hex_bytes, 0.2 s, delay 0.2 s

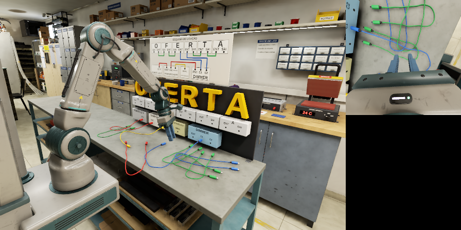R 3 386 878, 29 95 -9, -34 1 -94, 25. Base. Camera 1363, 1 29 96, 100 -2 0

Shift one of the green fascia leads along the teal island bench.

78A8C19647997D294BC4A800800800
